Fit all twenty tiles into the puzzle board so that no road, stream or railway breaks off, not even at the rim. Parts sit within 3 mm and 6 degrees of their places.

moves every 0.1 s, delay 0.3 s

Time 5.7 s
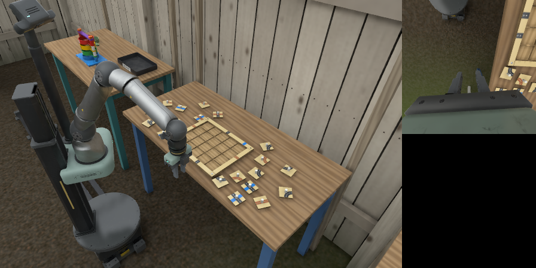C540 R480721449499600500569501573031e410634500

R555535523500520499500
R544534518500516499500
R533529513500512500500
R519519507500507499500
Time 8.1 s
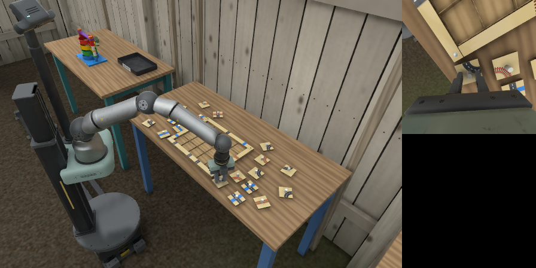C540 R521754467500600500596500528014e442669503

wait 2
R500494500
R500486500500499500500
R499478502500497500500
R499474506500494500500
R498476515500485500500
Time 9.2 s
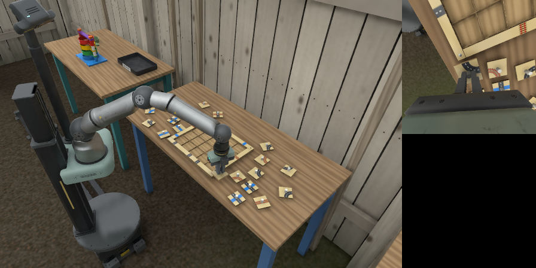C540 R520742472500600500590500544010e439664504

R495500536500463500500
R495500536500463500500e493490513
R495499536500462500500
R496500536500462500500
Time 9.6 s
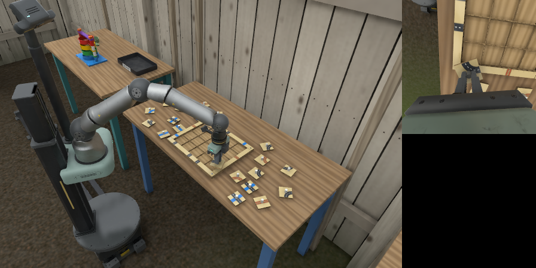C540 R518741486500600500554500584010e435657509

R496500535500463500500
R496501533500466500500
R496502529501469500500
R496506522501476500500
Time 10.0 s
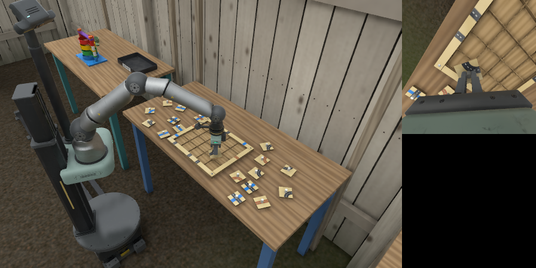C540 R516741502500600500500500600010e432653514

R498510516500484500500
R499512509500491500500
R499513503
R500510500500499500500
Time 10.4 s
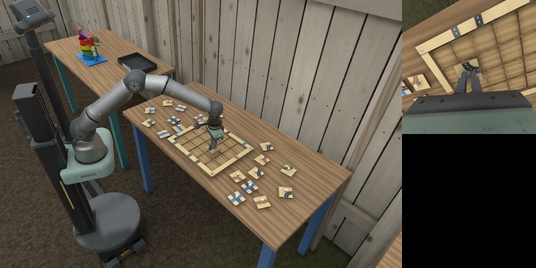C540 R515743513500600500459500591010e430651516

R500505500
hold
hold
hold
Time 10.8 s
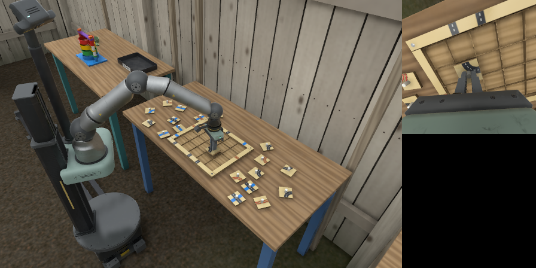C540 R514747515500600500454500589010e431652517

R501503500
R502506501500501500500
R501508501
R500509501
R500508500
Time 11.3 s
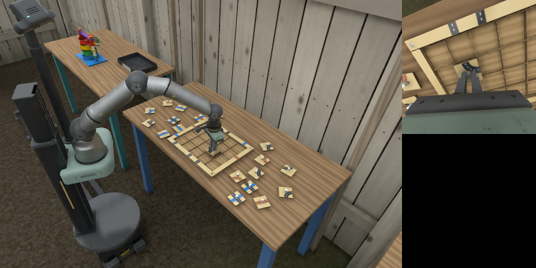C540 R515748515500600500454500589010e432653517

R500506500
R500504500
R500502500500500500520
hold
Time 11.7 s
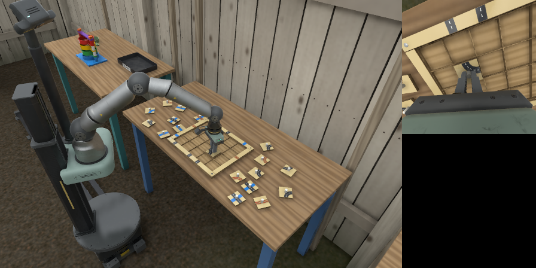C540 R515752515500600500455500589010e433654517

hold
hold
hold
hold
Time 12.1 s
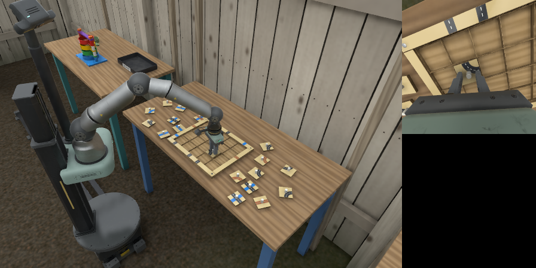C540 R515753515500600500455500589030e433655517

R500494500
R501488500
R503481496500501499500
R506478491
R514480478501503498500
R523485465501505497500
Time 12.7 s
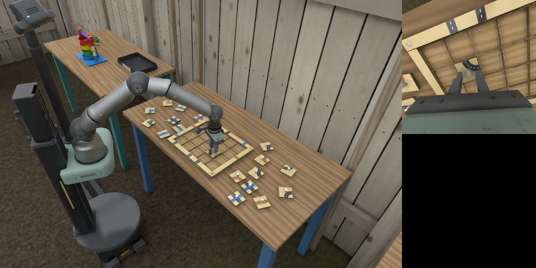C540 R515749515500600500455500589030e432654517

R530493454501506496500
R534500450502507495500
R535505448502507495500
R532506452502506495500
